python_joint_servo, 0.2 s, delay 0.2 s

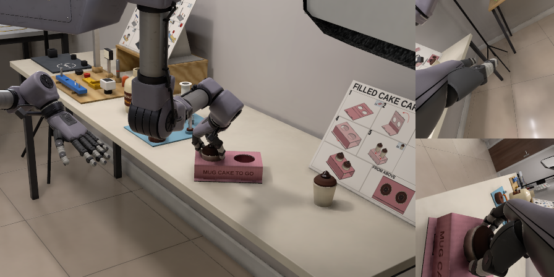R joints -1 -5 91 30 -61 -93, 469 -162 68, 42 -11 -90, 26 97 0, 60, tips 15 8 124, 24 83 126, 5 83 126, -12 43 56, -28 40 51. L joints -32 11 106 -130 80 78, 159 116 93, 0 -5 -100, 10 99 -5, 49, tips 69 -87 86, 31 -146 94, 5 -157 98, -21 -148 93, -45 -124 83. Torso joints 598. Base. Camera -999 -810 759, 85 38 -38, 42 -91 3
right.servo_j([-0.016, -0.080, 1.584, 0.524, -1.061, -1.623])
right.gripper.move(0.060)
right.move_thumb(0.015, 0.008, 0.124)
right.move_index(0.024, 0.083, 0.126)
right.move_middle(0.005, 0.083, 0.126)
right.move_ring(-0.012, 0.043, 0.056)
right.move_little(-0.028, 0.040, 0.051)
left.servo_j([-0.555, 0.185, 1.853, -2.272, 1.389, 1.353])
left.gripper.move(0.049)
left.move_thumb(0.069, -0.087, 0.086)
left.move_index(0.031, -0.146, 0.094)
left.move_middle(0.005, -0.157, 0.098)
left.move_ring(-0.021, -0.148, 0.093)
left.move_little(-0.045, -0.124, 0.083)
torso.move(0.598)
base.move(0.000, 0.000, 0.000)

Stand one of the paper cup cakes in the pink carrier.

right.servo_j([-0.017, -0.081, 1.597, 0.519, -1.072, -1.617])
right.gripper.move(0.069)
right.move_thumb(0.015, 0.002, 0.124)
right.move_index(0.024, 0.090, 0.125)
right.move_middle(0.005, 0.089, 0.126)
right.move_ring(-0.012, 0.041, 0.058)
right.move_little(-0.028, 0.039, 0.052)
left.move_thumb(0.069, -0.087, 0.087)
left.move_index(0.031, -0.147, 0.093)
left.move_middle(0.005, -0.157, 0.097)
left.move_ring(-0.021, -0.149, 0.093)
left.move_little(-0.045, -0.125, 0.081)
